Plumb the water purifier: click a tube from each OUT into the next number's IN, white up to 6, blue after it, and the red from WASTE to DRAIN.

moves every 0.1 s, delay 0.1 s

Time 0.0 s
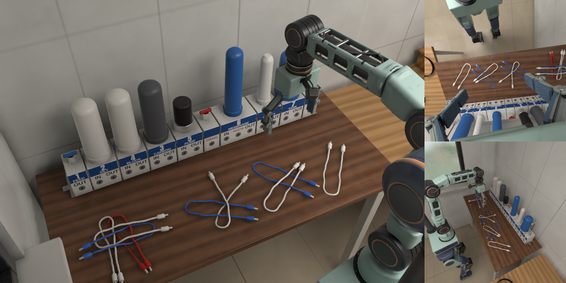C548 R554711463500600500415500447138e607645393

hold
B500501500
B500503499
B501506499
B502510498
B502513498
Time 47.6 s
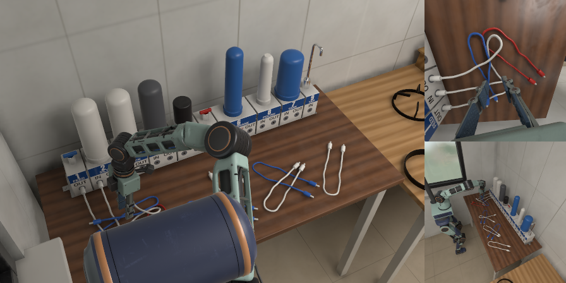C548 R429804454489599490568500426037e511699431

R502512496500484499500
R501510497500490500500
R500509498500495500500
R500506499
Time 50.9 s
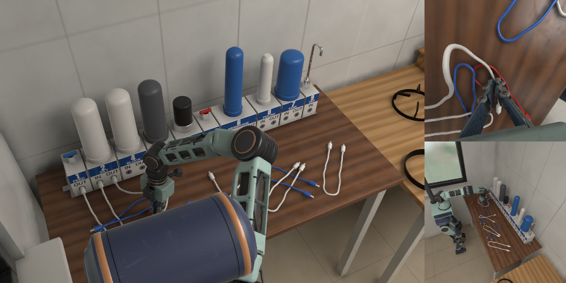C548 R458818458491599489579500438005e531703431

R536501512500502500500
R530501510
R524501508500501499500
R516501506
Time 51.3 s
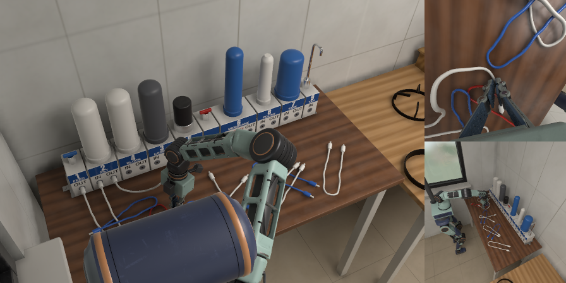C548 R472818463491599489577500436005e540703428

R510500504
hold
R502500500
hold
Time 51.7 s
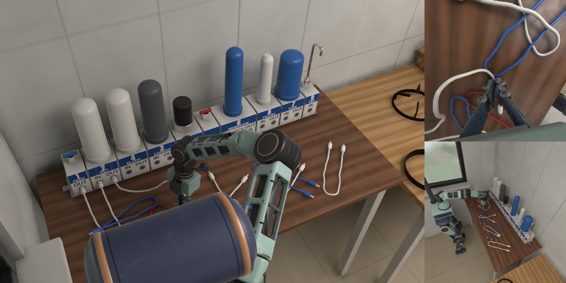C548 R474818464491599489577500436005e542702428

hold
hold
hold
hold
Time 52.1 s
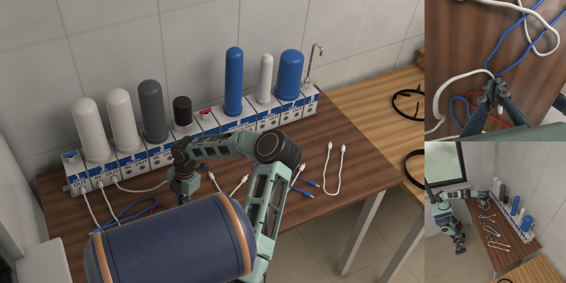C548 R474818464491599489577500436005e542702428

hold
hold
R500504500
R500507500500500500531
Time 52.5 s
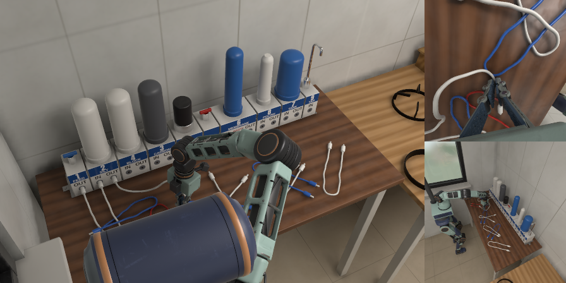C548 R474819464491599489577500436005e541703428

R500505500
hold
R500501500
hold
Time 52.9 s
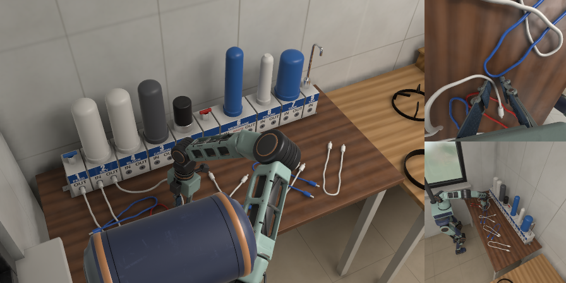C548 R474820464491599489577500436036e541703428

hold
R500500500
R500492500
R499481500500501501500e506492495
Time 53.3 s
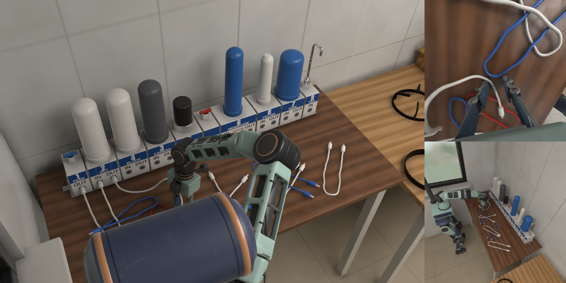C548 R474819464491599489577500436037e541702428

R495469496498503502500e509489492
R491465491495506504500e508487491
R484471486494508505500e506490493
R479481481493509506500
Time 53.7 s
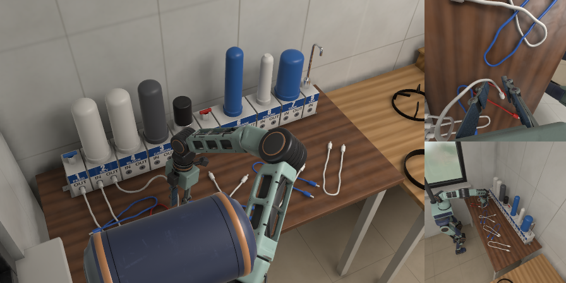C548 R470805460485598485571501430037e545697424

R481489483494508506500
R483492486495506505500
R488495490497503503500
R492498493
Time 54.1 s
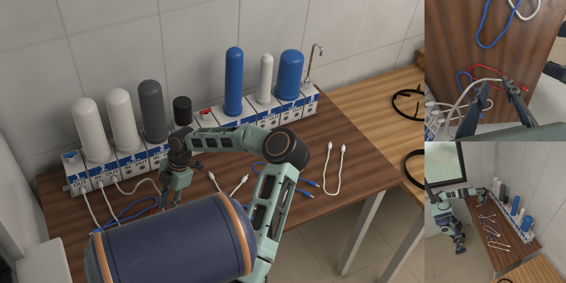C548 R463802454477595480565500424037e545697424

R496499496
hold
hold
hold
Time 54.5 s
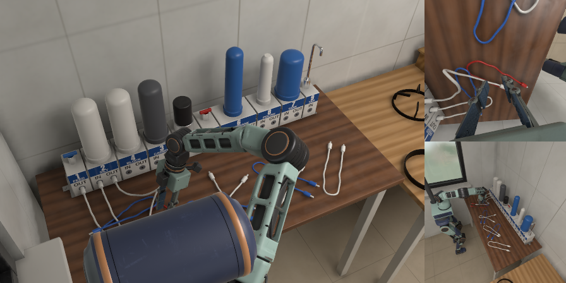C548 R462801453477595480565500424037e545696424

hold
R495499495500495500500
R489498488500489500500
R485498484500481500500
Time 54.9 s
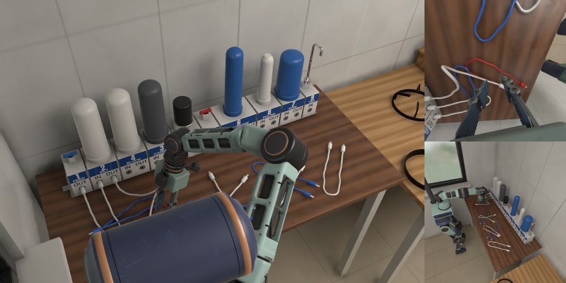C548 R459801450478595478571500429037e543697425

R484498483500475500500
R482500482500471500500
R481503481500470499500e476514513
R483506483500472499500
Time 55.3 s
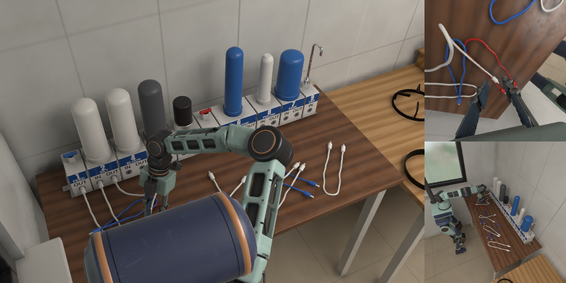C548 R452801443489595472593500464037e534701430

R486508485500476500500
R488509487500481500500
R490511489500487500500
R494512493500493500500
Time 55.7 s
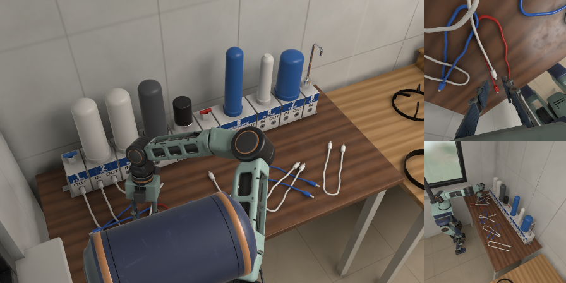C548 R446805437498595469600500493037e525706433

R498510497
R500506499
hold
hold
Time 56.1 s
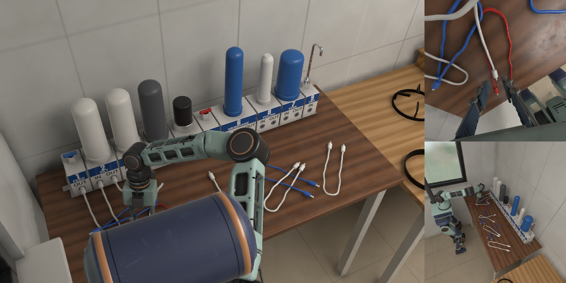C548 R445808436499595469600500495037e524707434

hold
R501508500500501500487
R502516499500502500500
R501519498
R501517499
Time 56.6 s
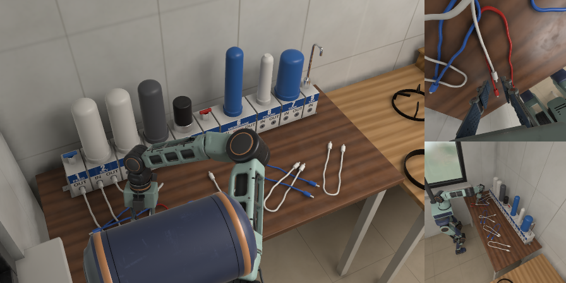C548 R446812436498595469600500493023e524710435

R500513500
R501508500
R505504500e507503500
R509501500
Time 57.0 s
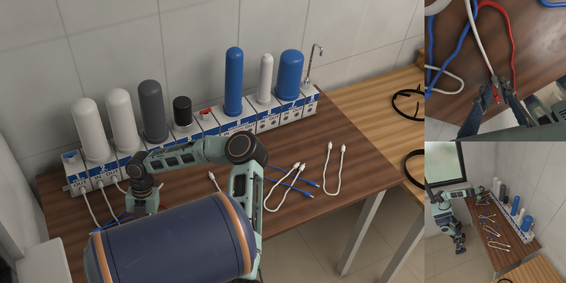C548 R446817435498595469600500493024e524712435

R511500500
R510500499
R506502499
R502503500
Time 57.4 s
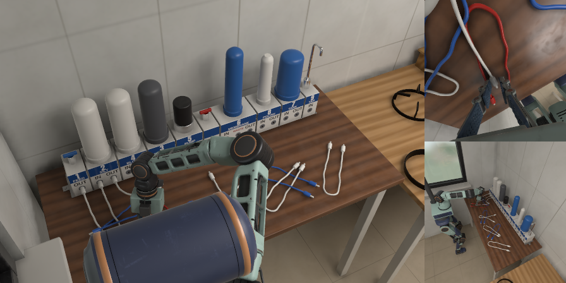C548 R451818435498595470600500493024e528711435

R500506501
R500508500
hold
R500502500
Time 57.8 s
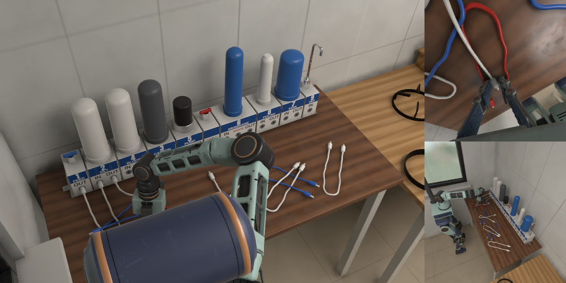C548 R451820435498595470600500493024e527713435

hold
hold
R498500503500490500500
R496499506500481500500
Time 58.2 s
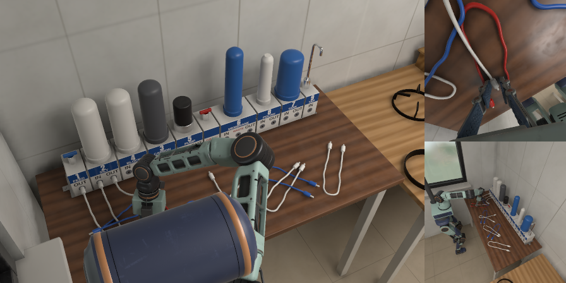C548 R451820436500595470600500499024e526713435

R496500504500486500500
R498501501500495500476
hold
hold
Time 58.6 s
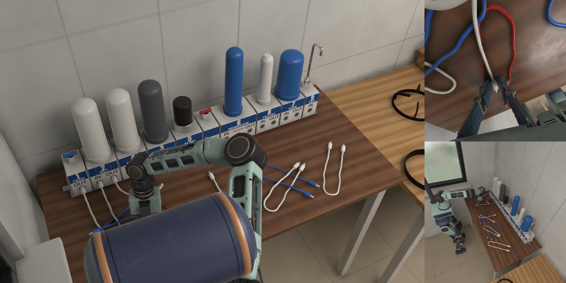C548 R450820437504595470599500512016e523714436

R500501500
hold
hold
hold
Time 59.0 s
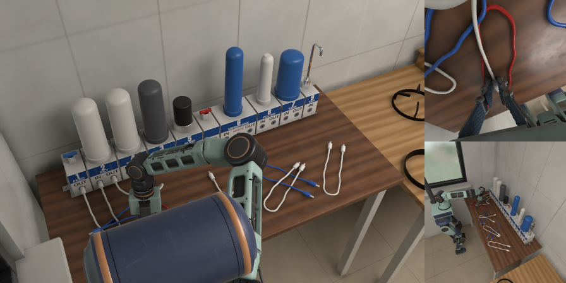C548 R450820437503595470599500512014e523714436

hold
R500488500
R500475501500501500500e506488496
R501464505500508500500e511483494
R503461509500516500500
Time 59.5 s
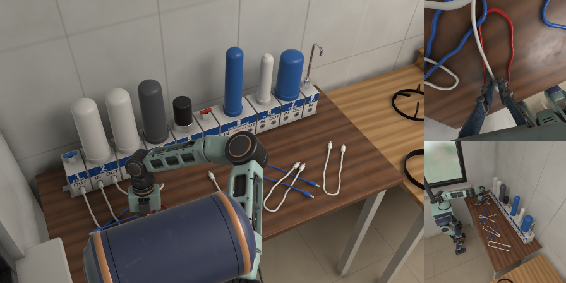C548 R450813437503595470600500510014e526709434

R503468512500523500500
R503478512499527500500
R502483514499528500500
R503486516500527500500
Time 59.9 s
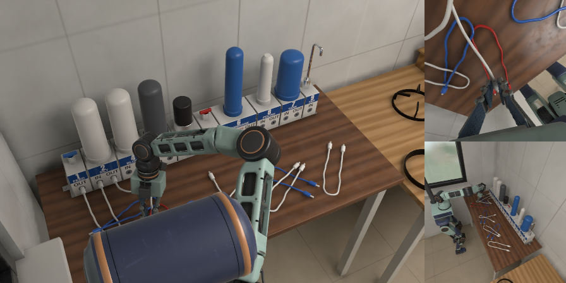C548 R451800443492595470596500474014e533701430

R503489518500528500500e514490492
R503492519500527500500
R504494520500528500500
R504496520500528500500
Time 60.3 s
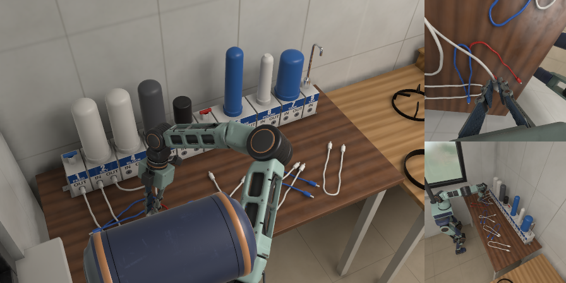C548 R452795451481595476577500436014e538696426

R504497521501528500500
R503497521501528500500
R503498521501528500500
R503499521500528500500e501490494
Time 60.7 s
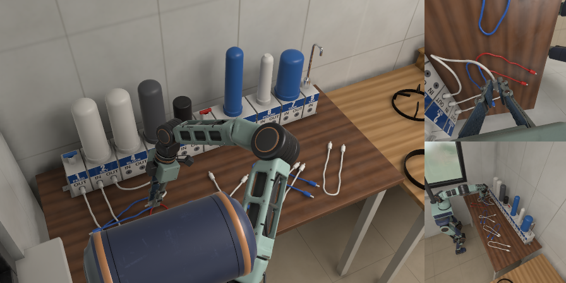C548 R454794460473595487543500410014e539690423

R502500520500528500500
R503500521501528500500
R502500520501527500500
R502500520500528500500
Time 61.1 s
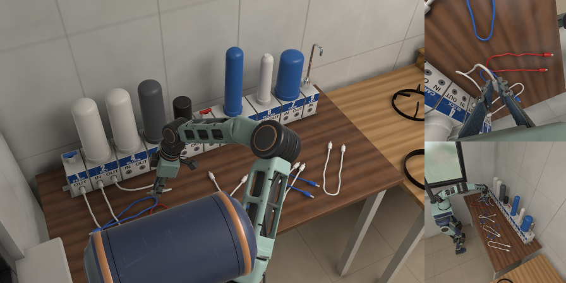C548 R455794469470595500502500400014e536685420

R502501520500528500500
R502501520501528500500
R502502520501528500500
R502503520500527500500
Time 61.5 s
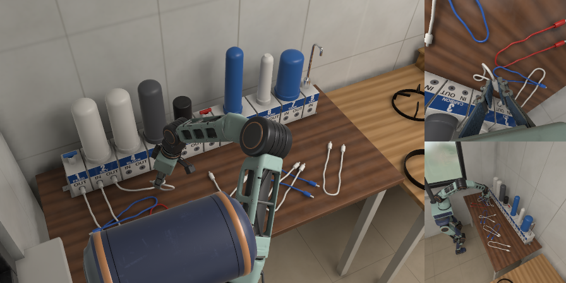C548 R456795478472595512460500409014e528679418

R501504521500527500500
R501506520500528500500
R501509520500529500500e470498500
R500513521501527500500e469504503
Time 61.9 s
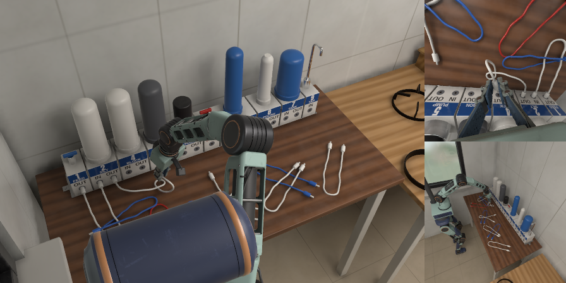C548 R457797487479595522425499433014e516677418

R499520523501522499500e471513509
R497526526500516499500e474522515
R494527525500509500500e481525517
R492524520e488524515
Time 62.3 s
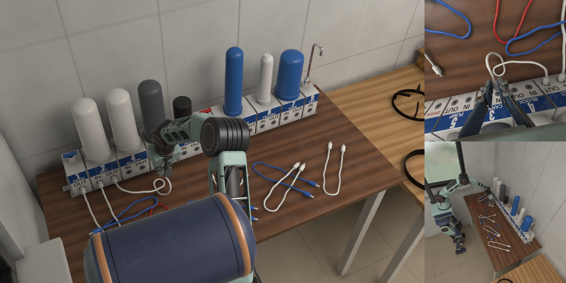C548 R456806497487596527409500458014e506686424

R493516515
R495509510
R498503505
hold
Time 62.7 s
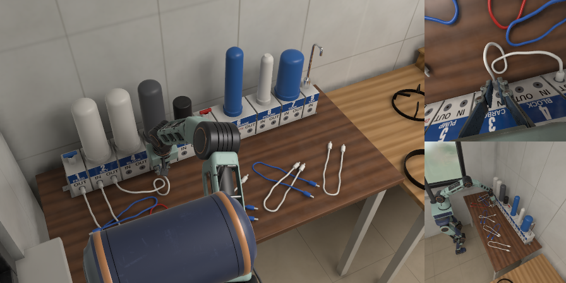C548 R454813503487595527409500459014e504692428

hold
hold
R498501503
R496501505
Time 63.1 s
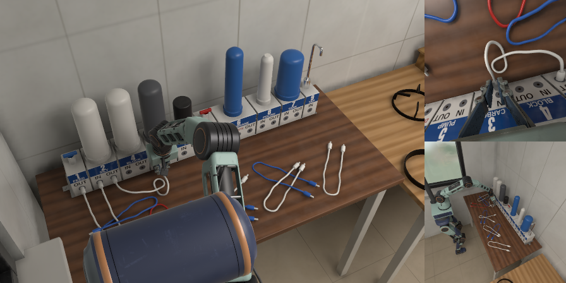C548 R454813504487595528409500459014e504692428

R496501504
R498500503
R499499504
R498498504
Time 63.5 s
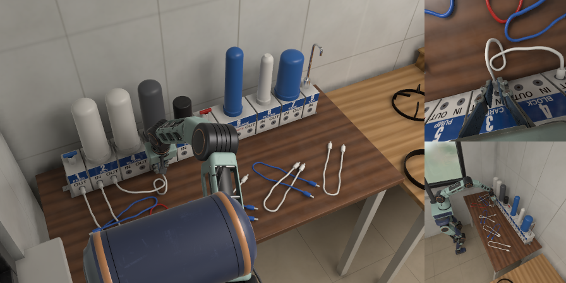C548 R452812506487595528409500459014e503694428

R498499504
R498500505
R498501504
hold
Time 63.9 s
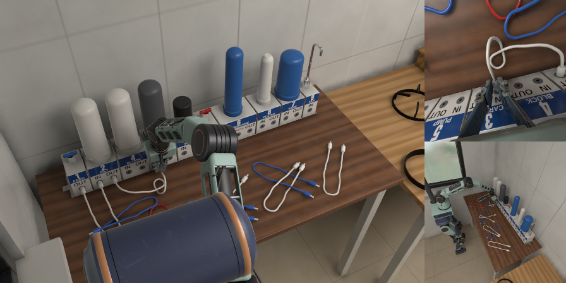C548 R452812506488595527409500459014e503695429

hold
R497500506
R495499509502500501500
R495499510
R494499512503499501500
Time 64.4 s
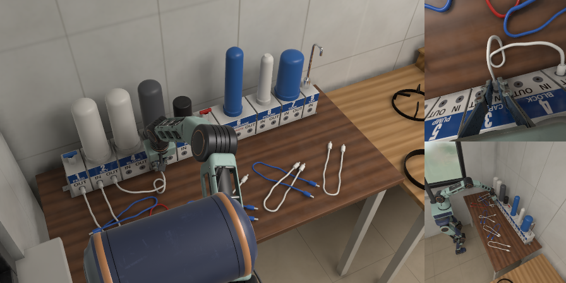C548 R452812507488595527409500460014e502696429

R493498514
R493497514504500502500
R493497513
R494498511
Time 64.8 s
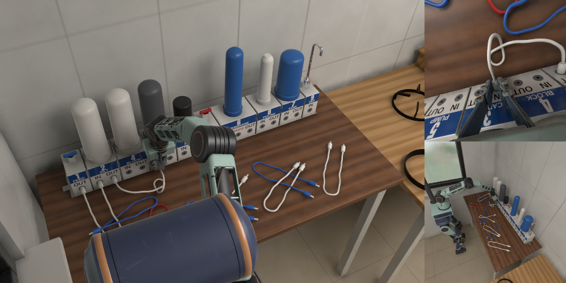C548 R451812509487595528409500459015e502697430

R496499507502500501500
R499501502
R500501499501500501500
R501502497500500500500
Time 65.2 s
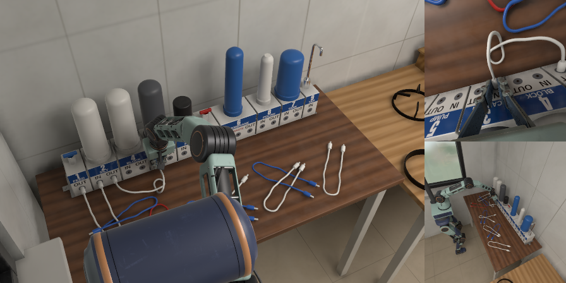C548 R451812509487595529409500459014e502696429

hold
hold
R499501500
R498501502499499499522
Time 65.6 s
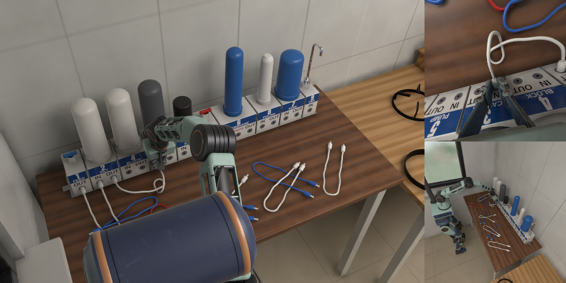C548 R451812509487595529409500459014e502696429

hold
R499501502499500500500
hold
hold
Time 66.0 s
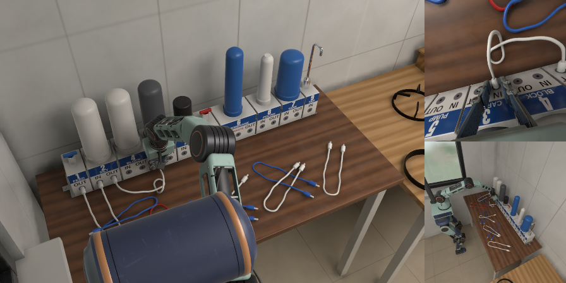C548 R451812510487595527409500459037e502697430

hold
R499498500
R502489496501500500500
R508479491
